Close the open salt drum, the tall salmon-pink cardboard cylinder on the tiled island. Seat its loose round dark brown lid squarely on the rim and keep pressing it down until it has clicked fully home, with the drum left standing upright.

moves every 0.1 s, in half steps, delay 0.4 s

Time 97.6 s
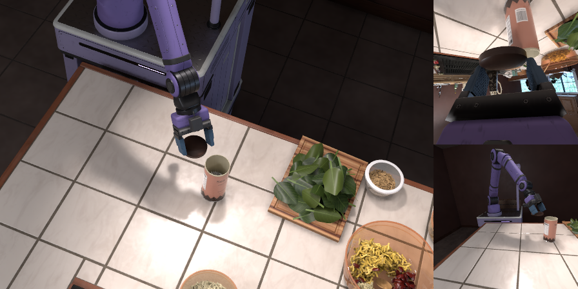C555 R519858492525581447590500544073e469750590

R517520494500500500500
R505514498
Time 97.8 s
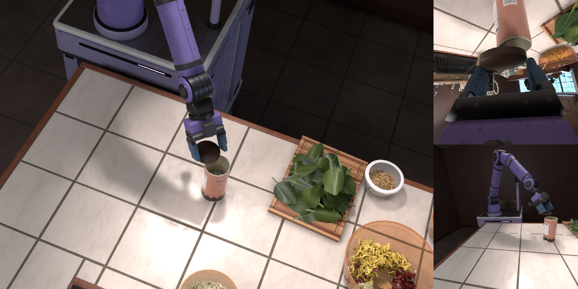C555 R527858487526581447589500545073e473753587

R502506501
hold
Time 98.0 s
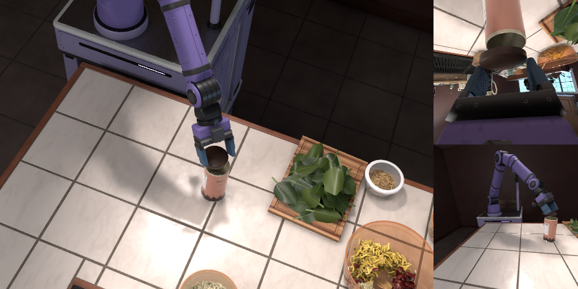C555 R532859484526581447589500545073e477756585

hold
hold
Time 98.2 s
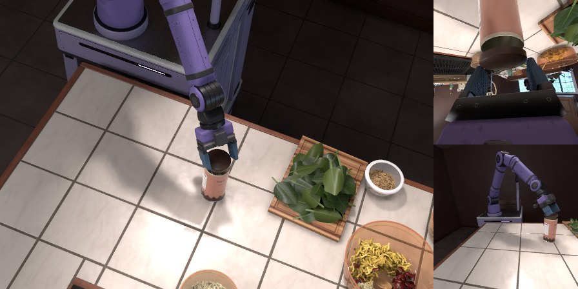C555 R533861483526581447589500545073e479758583

R502508501
R502516501
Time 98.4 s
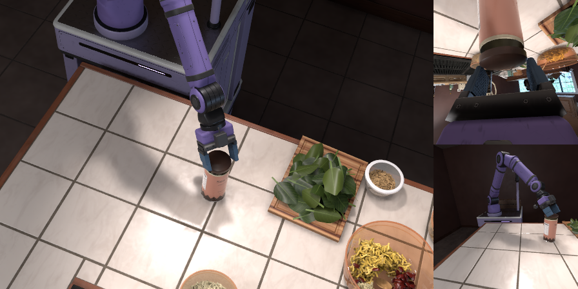C555 R534862483526581447589500545073e480758583

R502518501
R499514502
R499514502
R498514503
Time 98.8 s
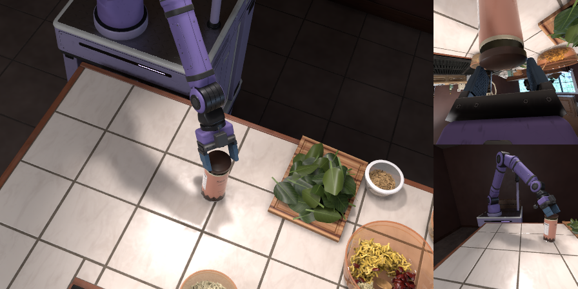C555 R534863483526581447589500545073e480759582

R498522503
R499528502
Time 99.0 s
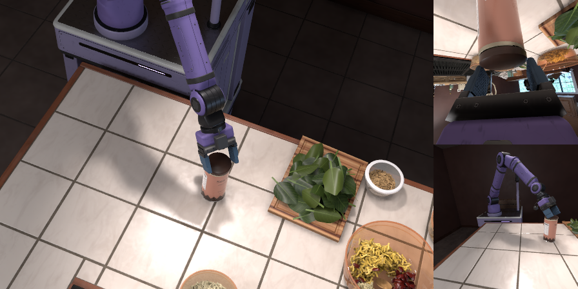C555 R534865483526581447589500545073e481760581

R502526501
hold
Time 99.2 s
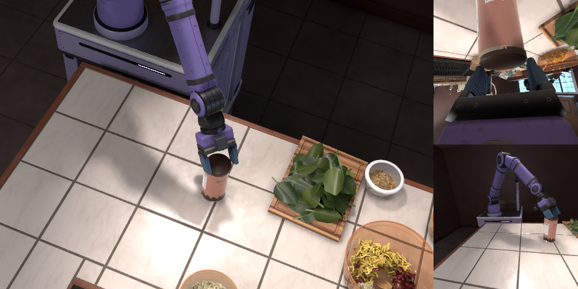C555 R534866483527581447589500545073e481760581

hold
hold
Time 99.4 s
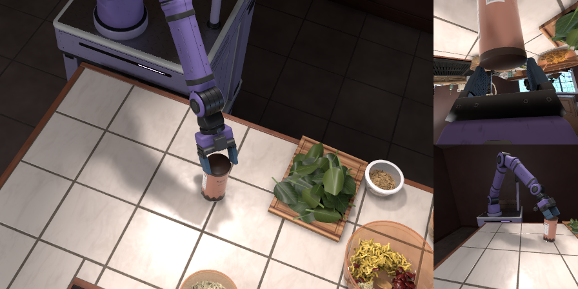C555 R534866483526581447589500545074e481760581

hold
R501510503
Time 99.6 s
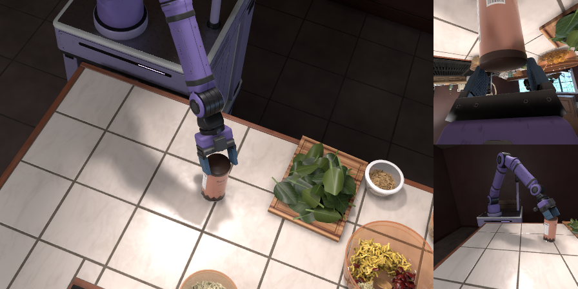C555 R534867483526580447589500545074e482761581

R501502503502500501521
R501500503
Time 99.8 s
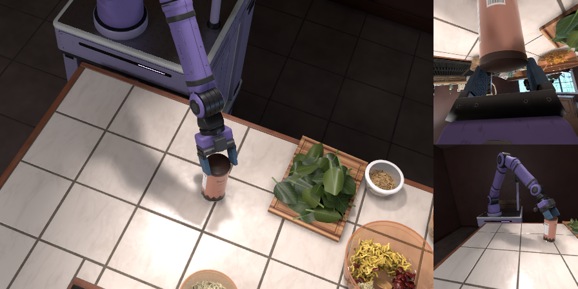C555 R534867483526581447589501545073e482761581

hold
R499494502
R498492503
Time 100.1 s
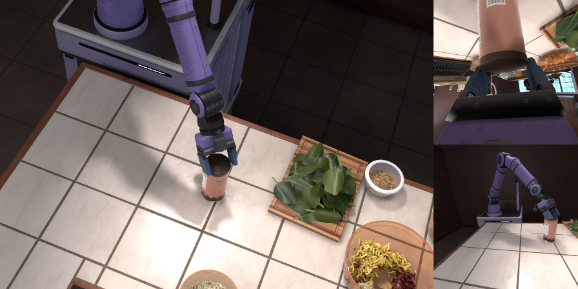C555 R534867483526581447589501545075e482761581

R498476508
R494458515
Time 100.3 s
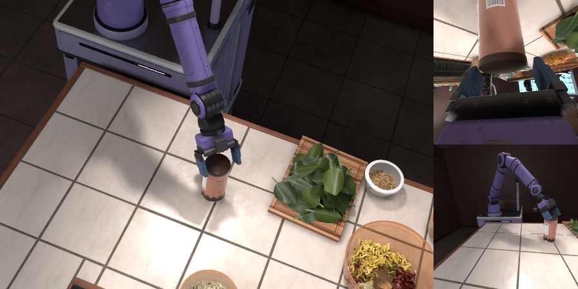C555 R534868483526581448589501545094e482761580

R486442529
R479436545
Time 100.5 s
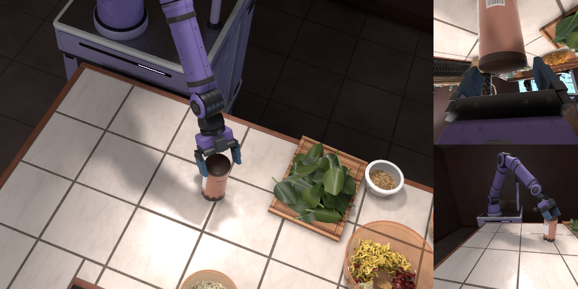C555 R534867483526581448589501545094e482761580

R475436557
R471444559
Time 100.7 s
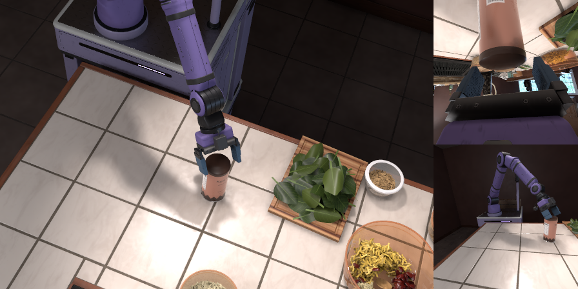C555 R534864484526581447589501545094e481760581

R475458548
R481468538
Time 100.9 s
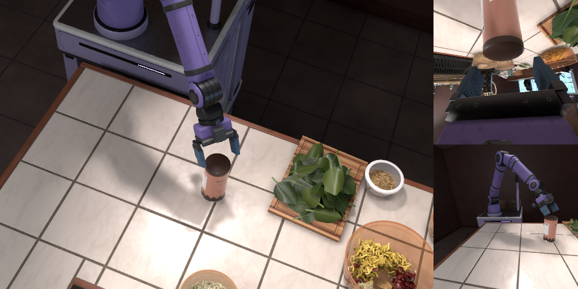C555 R532858487526581447589501545094e479756585

R491482520
hold
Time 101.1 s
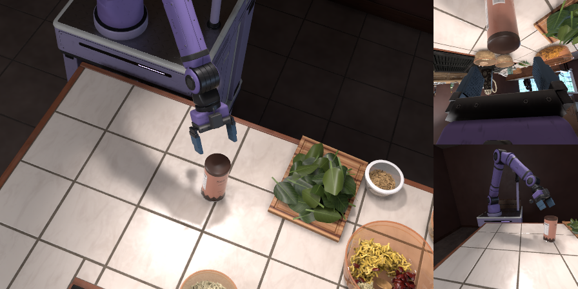C555 R529852493526581447589501545094e475750592

hold
hold
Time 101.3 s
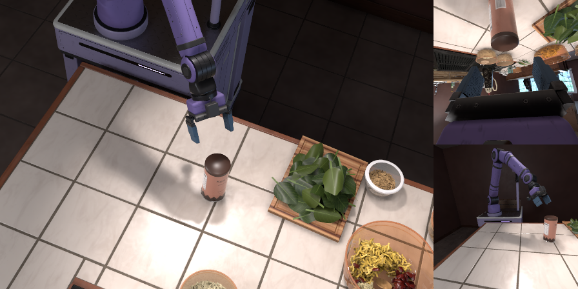C555 R526848498526581447589501545094e472746598

hold
hold
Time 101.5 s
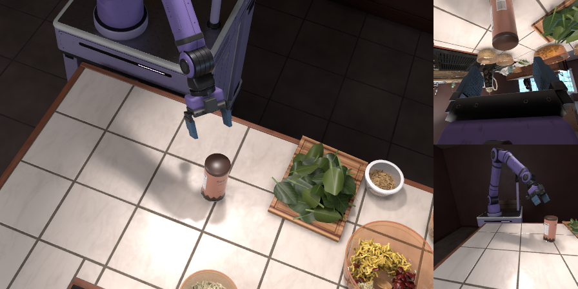C555 R525846500526581448589501545094e471745600

hold
hold
